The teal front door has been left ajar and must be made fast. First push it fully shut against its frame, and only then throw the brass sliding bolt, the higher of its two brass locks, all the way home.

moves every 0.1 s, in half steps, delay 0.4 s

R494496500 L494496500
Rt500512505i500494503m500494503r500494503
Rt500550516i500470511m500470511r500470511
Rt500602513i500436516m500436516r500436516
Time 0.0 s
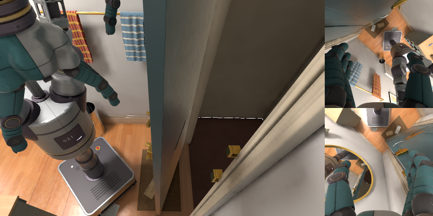C552 R440596319500600500571500570202t500381732i537616735m500616735r463616735e332531338 L478579419500600500429500430202t500620732i537383734m500383734r463383734e382527467

Rt500641489i500418511m500418511r500418511
Rt500636461i500430503m500430503r500430503
Ri500461499m500461499r500461499
Rt500537479i500489499m500496500r500489499
Rt500517489i500499499m500486499r500499499
Rt500510491i500484485m500466485r500484485
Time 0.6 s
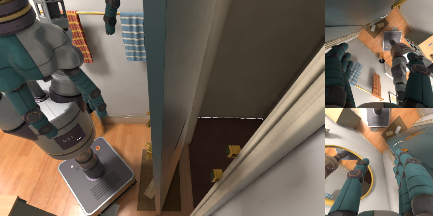C552 R440595319500600500571500570058t500471748i537558751m500558751r463558751e332531339 L478579419500600500429500430202t500620732i537383734m500383734r463383734e382527467

Rt500485501i500489459m500462457r500489459
Rt500477500i500496434m500472430r500496434
Rt500470502i500514443m500471435r500514443
Rt500467510m500471445
Rt500485502m500488472
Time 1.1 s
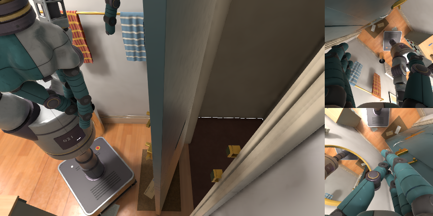C552 R440595319500600500571500570000t500528731i537515746m500546751r463515746e332531339 L478579419500600500429500430202t500620732i537383734m500383734r463383734e382527467

Rt500492502i500504497m500501492r500504497
hold
R504504510502508493500t500498502m500499498
R514516526505518482500m500499499
R523528541506524475500
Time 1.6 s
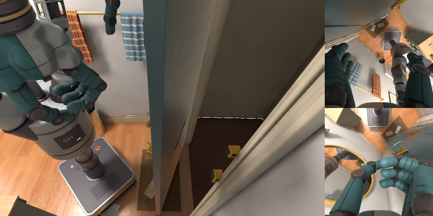C552 R440595319500600500571500570000t500502729i537516675m500520678r463516675e332531339 L478579419500600500429500430202t500620732i537383734m500383734r463383734e382527467

R533534554508526470500t500501501m500499499
R543538564508526470500m500499499
R551542570509526472500m500499499
R557546573510526470500t500501500
R560548573509526469500t500501500m500499500
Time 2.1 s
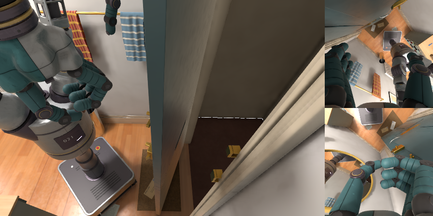C552 R444599324510599502578491561000t500498731i537518673m500520674r463518673e326530339 L478579419500600500429500430202t500620732i537383734m500383734r463383734e383527467

R560546570509526469500
R561546569509526469500m500499500
R564544566509524469500
R564542560509524469500
R564538552509526469500
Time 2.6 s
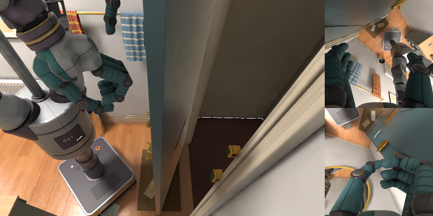C552 R460612342534594503586467539000t500499732i537518673m500519673r463518673e318528343 L478579419500600500429500430202t500620732i537383734m500383734r463383734e383527467

R563534545509526469500
R556526535508524470500
R548518523506522472500
R541512513506520475500
R534508506505518476500
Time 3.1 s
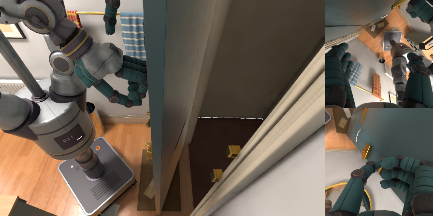C552 R480624358556583497582444514000t500500732i537518673m500518673r463518673e322527348 L478579419500600500429500430202t500620732i537383734m500383734r463383734e383527467

R528504500505518479500e520496567
R527500496505514482500e523500556
R536498488502504490500e534506520
R548496478499494496500e546512484
R561498471500488497500e553516460
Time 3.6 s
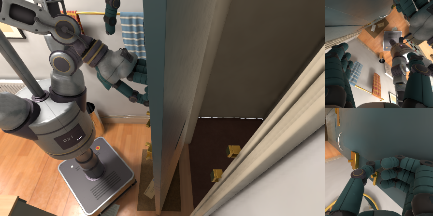C552 R494630363572569489568427494000t500500732i537518673m500518673r463518673e329526361 L478579419500600500429500430202t500620732i537383734m500383734r463383734e383527467

R568498470500486497500t500502500e557518453
R574496470500484497500e560522450
R575494474500484494500e563528447
R575494477502484493500e563534444
R574494479502484493500e562536443
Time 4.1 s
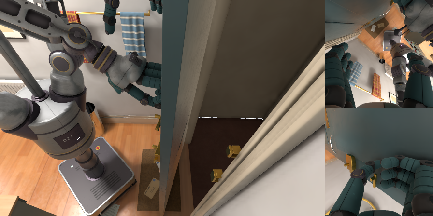C552 R506630360577563488562422491000t500499732i537518673m500518673r463518673e338528363 L477579419500600500429500430202t500620732i537383734m500383734r463383734e383527467

R572494480500484492500e562540437
R571496481502484490500e558546430
R568496484502486490500e555550430
R562496487502486490500e549552433
R558496491502488490500e546552439
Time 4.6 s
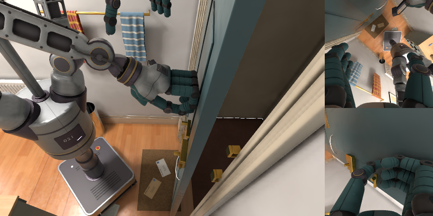C552 R527631354578562499562422499000t500500732i537518673m500518673r463518673e354536348 L478579419500600500429500430202t500620732i537383734m500383734r463383734e382527467

R551496492502488490500e543552444
R545494495503490489500e539548451
R540494495503492492500e536546460
R535494496
R541494496
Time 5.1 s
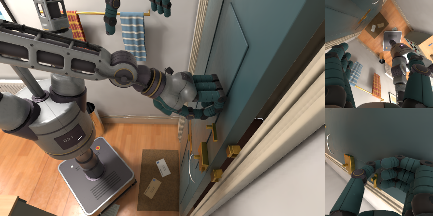C552 R546631351581559508558419507000t500500732i537518673m500518673r463518673e368548332 L478579419500600500429500430202t500620732i537383734m500383734r463383734e382527467

R548498495
R541502496
R534498498
Rt500505499
Rt500506499
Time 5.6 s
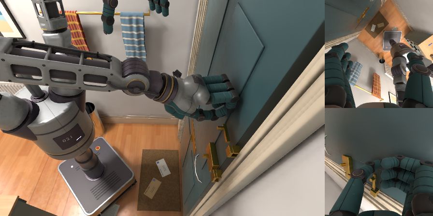C552 R555630350582556513555417509000t500497733i537518673m500518673r463518673e376557325 L476578419500600500429500430202t500620732i537383734m500383734r463383734e382527467

Rt500507498
R524504496t500508498
R503512494
R486520486t500509498 L504500501
R483524471
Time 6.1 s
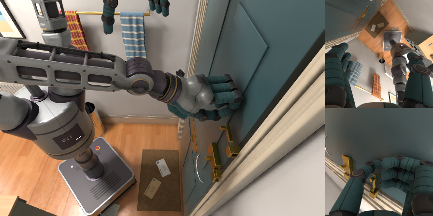C552 R556630351582556513556417509000t500496733i537518673m500518673r463518673e378558325 L476578419500600500429500430202t500620732i537383734m500383734r463383734e383527467

R485516462
R488502456t500500501 L487494498
R487494452t500498501 L487494498
R489492457t500495501
R495496455
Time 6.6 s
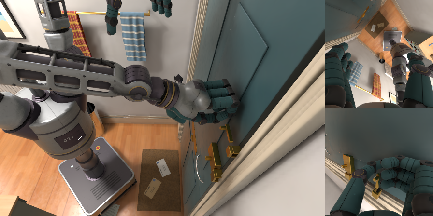C552 R555634348583555513554416509000t500505730i537518673m500518673r463518673e375557324 L479579419499600500429500430202t500620732i537383734m500383734r463383734e383527467

R497498453t500496501
R497500453t500496501 L499498499
R496500456
R495500460
R494500462t500496501 L493496498
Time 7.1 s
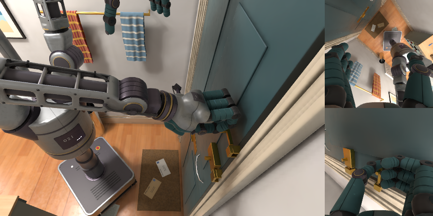C552 R553634338583555514554416509000t500502731i537518673m500518673r463518673e373560315 L477579419500600500429500430202t500620732i537383734m500383734r463383734e382527467

R494500459
R494500459t500496502
R494502459
R492502457t500496502 L496496490
R494502459
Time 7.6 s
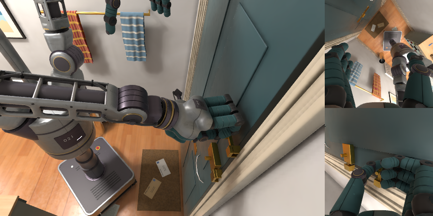C552 R554634333582555515554416510000t500501731i537518673m500518673r463518673e372564310 L478579420500600500429500430202t500620732i537383734m500383734r463383734e382527467

R493500467 L496496496
R494498491
R489494508
R470490509t500495502
R450484503
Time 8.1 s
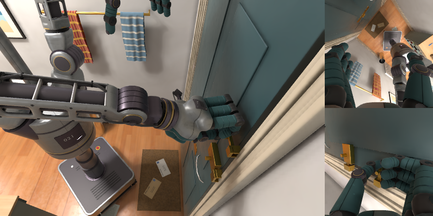C552 R554634333583554515554416509000t500501732i537518673m500518673r463518673e372565309 L478579420500600500429500430202t500620732i537383734m500383734r463383734e383527467

R435472502t500498501 L493496507
R426460502t500502499
R425450492t500503499
R425444478 L496498501
R427440468t500502499
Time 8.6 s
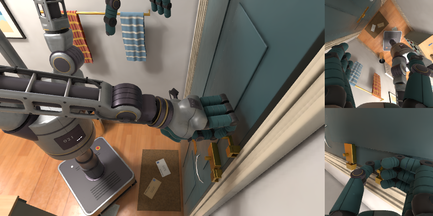C552 R549633332583554513553416509000t500497733i537518673m500518673r463518673e368559312 L478579418500600500429500430202t500620732i537383734m500383734r463383734e382527467

R433438462 L496496496
R441440465 L496496496
R452446471t500501500
R464456480501498501500
R475468485
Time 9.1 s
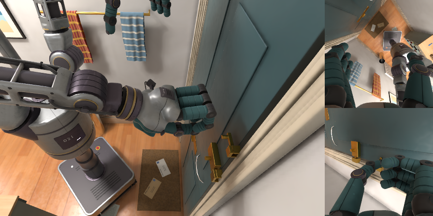C552 R530621329583554512553416509000t500499732i537518673m500518673r463518673e348549311 L478579420500600500429500430202t500620732i537383734m500383734r463383734e382527467

R487484493
R494492500
hold
hold
hold
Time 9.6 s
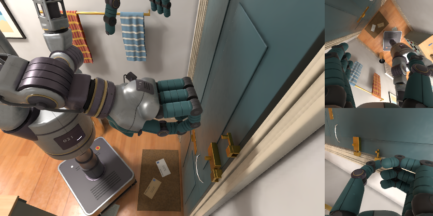C552 R519608322583554513553416509000t500500732i537518673m500518673r463518673e336547308 L478579419500600500429500430202t500620732i537383734m500383734r463383734e382527467

R494496500
R492494500
R492492500
hold
R494494500
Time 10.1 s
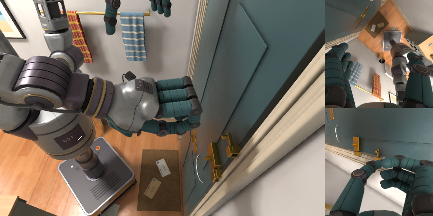C552 R519608322583554514554416509000t500500732i537518673m500518673r463518673e335547307 L478579419500600500429500430202t500620732i537383734m500383734r463383734e382527467

R494496500
hold
hold
hold
hold
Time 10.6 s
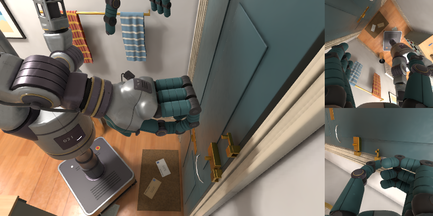C552 R518607322583554514554416509000t500500732i537518673m500518673r463518673e335547307 L478579419500600500429500430202t500620732i537383734m500383734r463383734e382527467

hold
hold
hold
hold
hold
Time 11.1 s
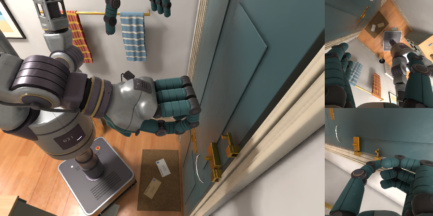C552 R518607322583554514554416509000t500500732i537518673m500518673r463518673e335547307 L478579419500600500429500430202t500620732i537383734m500383734r463383734e382527467

done
